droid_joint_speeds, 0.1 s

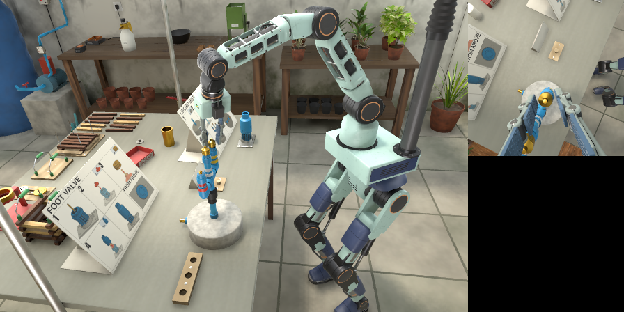R joints 7 28 14 77 -20 76 92, 582 -39 337, 4 -23 -97, -99 -15 -1, 36. Torso joints 362. Base. Camera 801 896 915, -25 -79 -56, -94 34 -6

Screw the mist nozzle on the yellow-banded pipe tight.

[0.33, 0.11, 0.11, -0.22, 0.50, 0.14, -0.39, 0.74, 0.000, 0.000, 0.000, 0.00]
